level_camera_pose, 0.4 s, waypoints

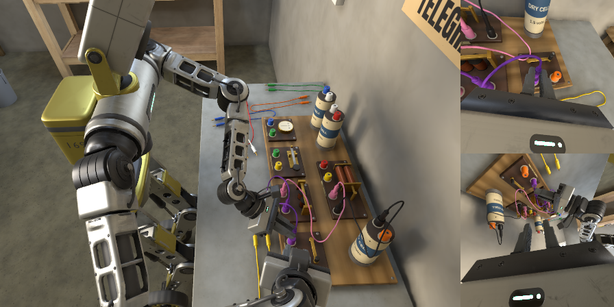R 125 586 240, 23 67 71, -95 0 30, 24. L 155 754 373, 78 58 -25, -31 1 -95, 11. Base. Camera 845, -1 75 66, 100 2 0
R531647310523567571405500530024 L539688343578558475469501405011 B500500500

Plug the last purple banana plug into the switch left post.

L539689343578558475469501405000
